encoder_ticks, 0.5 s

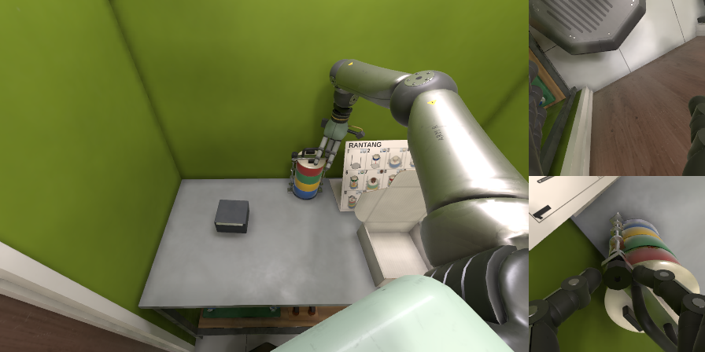R joints 99 42 -127 42 -74 27 -33, 621 -540 1054, 0 0 -100, -57 82 0, 27, tips 0 -23 144, 23 94 136, 0 21 146, -23 94 136. L joints -42 4 -8 127 0 -97 -45, 163 196 815, -22 0 -98, -56 82 12, 126, tips 0 76 145, 23 -74 147, 0 -74 147, -23 -74 147. Torso joints 870. Base. Head -24 46. Camera 127 -35 1598, 63 -28 -72, -41 -91 0
3179,2520,608,2520,1202,2355,1672,27,0,-23,144,23,94,136,0,21,146,-23,94,136,1572,2098,1952,3491,2045,943,1533,126,0,76,145,23,-74,147,0,-74,147,-23,-74,147,870,0,0,2048,1773,2569

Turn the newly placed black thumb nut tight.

3208,2520,530,2563,1255,2399,1083,29,0,-25,144,23,100,131,0,22,146,-23,102,130,1574,2098,1952,3487,2045,946,1533,126,0,76,145,23,-74,147,0,-74,147,-23,-74,147,872,0,0,2048,1774,2569
